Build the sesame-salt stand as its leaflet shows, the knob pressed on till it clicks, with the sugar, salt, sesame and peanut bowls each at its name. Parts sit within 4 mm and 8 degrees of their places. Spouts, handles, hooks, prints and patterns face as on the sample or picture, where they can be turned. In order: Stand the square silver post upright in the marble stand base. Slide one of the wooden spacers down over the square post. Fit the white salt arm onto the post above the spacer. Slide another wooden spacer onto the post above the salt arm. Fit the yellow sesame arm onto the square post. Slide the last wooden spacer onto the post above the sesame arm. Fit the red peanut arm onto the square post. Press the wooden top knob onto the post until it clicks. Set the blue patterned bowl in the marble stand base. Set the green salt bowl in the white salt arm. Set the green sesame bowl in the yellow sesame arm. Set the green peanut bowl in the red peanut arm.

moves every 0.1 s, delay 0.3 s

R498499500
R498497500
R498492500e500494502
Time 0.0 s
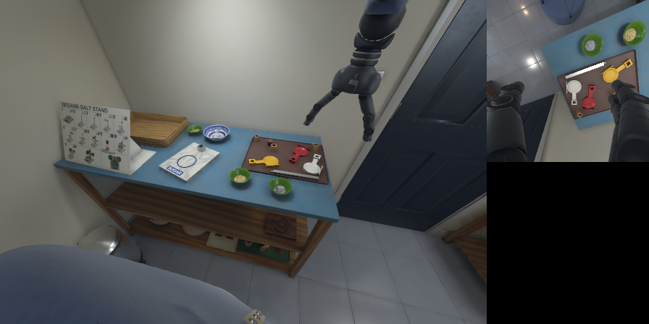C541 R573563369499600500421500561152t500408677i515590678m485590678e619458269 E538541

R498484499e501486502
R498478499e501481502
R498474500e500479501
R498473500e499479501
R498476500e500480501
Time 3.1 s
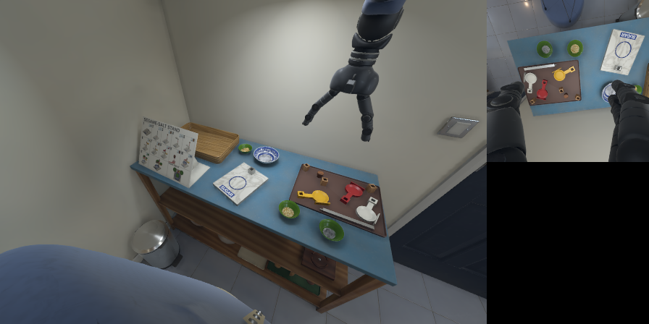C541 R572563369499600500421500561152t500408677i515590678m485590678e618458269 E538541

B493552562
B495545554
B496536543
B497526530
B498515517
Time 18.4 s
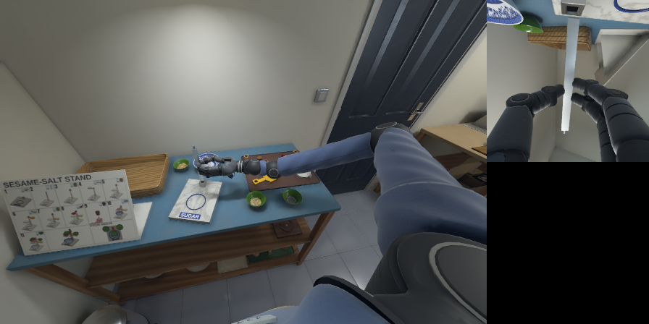C540 R445629401400501510490501400010t500484675i515516677m485516677e624574369 E478540

hold
hold
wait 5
R500499499500500501500
R500499501500499502500
R500500502t500523489i500480491m500480491
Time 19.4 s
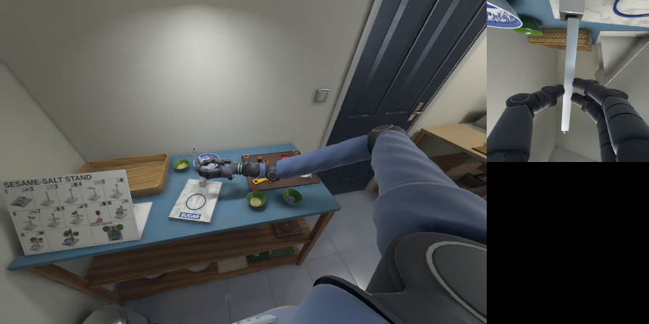C540 R444631401401500510490501401010t500484675i515516677m485516677e623576370 E478540

R499502500
R499504498
R499504498
R499504499
R499504499
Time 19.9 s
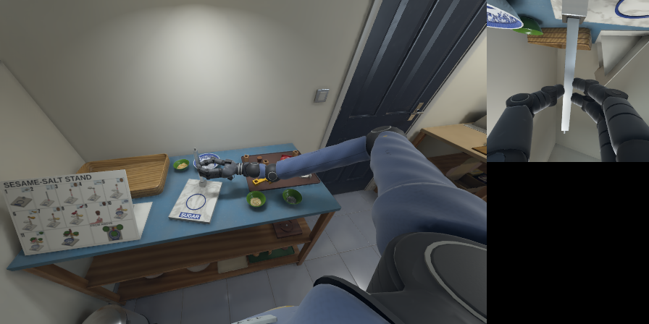C540 R444633402400499509491500400010t500484675i515516677m485516677e622578370 E478540

R500504499
R500504499
R499504499
R499504498
R500504498
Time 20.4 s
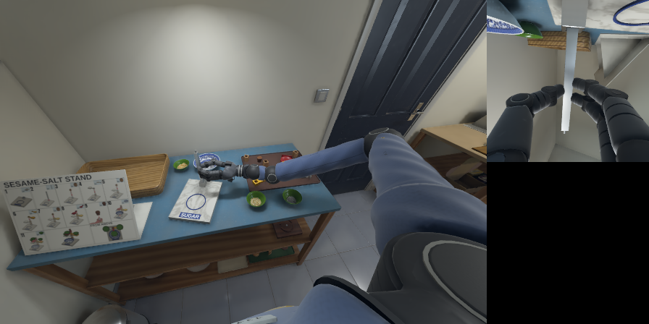C540 R445636402400499509491500400010t500484675i515516677m485516677e622580370 E478540

R500504498e496501502
R499503499e497500502
R499502499
R500502499
hold
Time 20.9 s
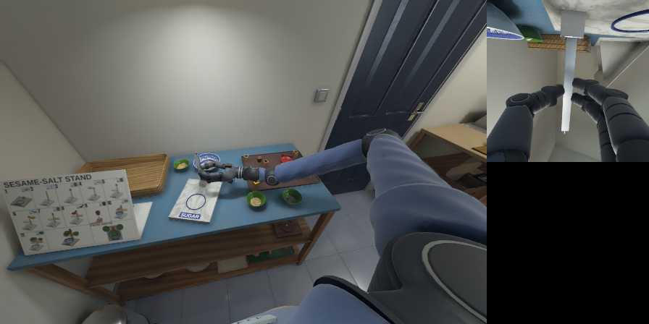C540 R444638402400498509491500400010t500483675i515516677m485516677e621580370 E478540

hold
R500499499501500500500t500518493i500485494m500485494
Rt500506498i500495498m500495498
Rt500499500i500501500m500501500
Rt500498500i500502500m500502500
Rt500497500i500503500m500503500
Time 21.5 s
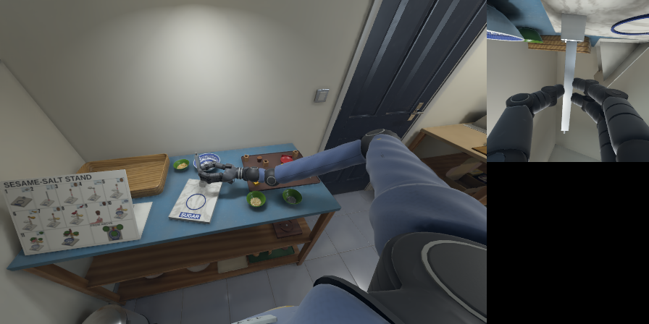C540 R444640402400498509491501400010t500483676i515516677m485516677e620581371 E478540

R500499498t500497500i500504500m500504500
R505499498t500488500i500512500m500512500
R513499499t500487500i500512500m500513500
R525499502500500497500
R534499508499500495500i500505500
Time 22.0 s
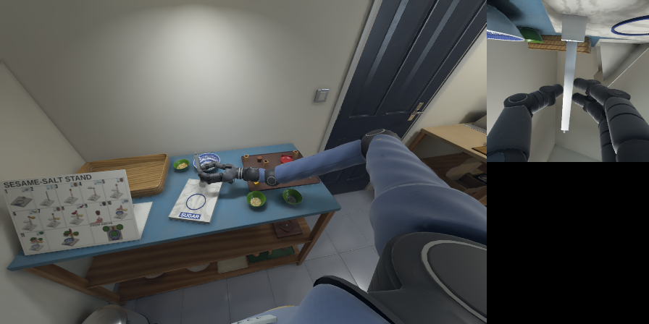C540 R445640402400498509491501400017t500479676i515520677m485519678e620581370 E478540

R541500523497502490500e529473485
R542502536496503485500e526466487
R543502543495504482500e522465488
R543503545495505481500e517467490
R543501547496505480500
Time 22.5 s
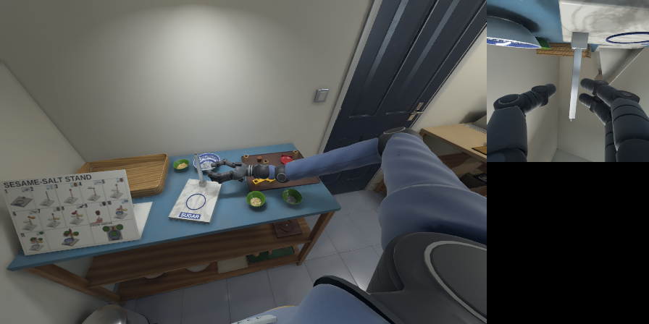C540 R459641407401507511489500401043t500467676i515532678m485532678e631574364 E478540

R543501546496506480500
R543502546496507481500
R542502545496507481500e498476502
R537502541496507482500e492475507
R532501537497507484500
